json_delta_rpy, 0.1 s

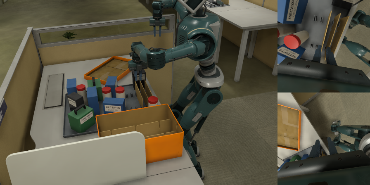R 274 -268 319, 1 0 -100, -100 0 -1, 26. L 398 150 184, 2 0 -100, -96 -26 -1, 17. Base. Camera 294 1526 949, 6 -84 -53, -100 -5 -4

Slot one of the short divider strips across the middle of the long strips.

{"left": {"position": {"x": -0.2, "y": 0.4, "z": -10.8}}}
